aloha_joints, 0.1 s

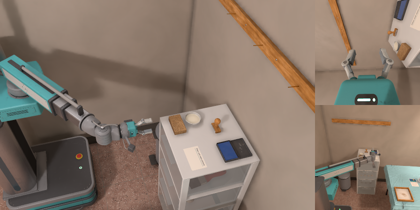R joints 55 48 83 -91 54 0, 595 -505 470, 100 -2 -1, -1 0 -100, 56. Torso joints 638. Camera 393 -1296 1455, 19 66 -73, 96 -27 1
[0.962, 0.048, 0.083, -1.589, 0.944, 0.007, 0.80, 0.638]

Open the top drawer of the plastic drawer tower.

[0.962, 0.048, 0.083, -1.566, 0.944, -0.007, 0.80, 0.610]
